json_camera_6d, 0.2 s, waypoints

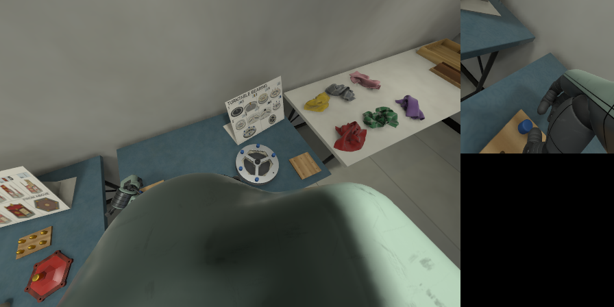R -504 205 845, 1 46 89, -62 -69 37, 15, tips 22 33 128, 23 80 131, 8 53 89, -13 48 80. Base. Camera 1678, 0 -46 -89
{"arm": {"position": [-0.504, 0.205, 0.845], "rotation": [-0.785, 0.554, -0.279, -0.620, -0.694, 0.367], "gripper": 0.015, "thumb": [0.022, 0.033, 0.128], "index": [0.023, 0.080, 0.131], "middle": [0.008, 0.053, 0.089], "ring": [-0.013, 0.048, 0.080]}, "base": [0.000, 0.000, 0.000]}

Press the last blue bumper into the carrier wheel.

{"arm": {"position": [-0.507, 0.206, 0.845], "rotation": [-0.783, 0.552, -0.287, -0.622, -0.692, 0.365], "gripper": 0.015, "thumb": [0.022, 0.032, 0.128], "index": [0.024, 0.079, 0.130], "middle": [0.008, 0.053, 0.088], "ring": [-0.013, 0.048, 0.080]}, "base": [0.000, 0.000, 0.000]}
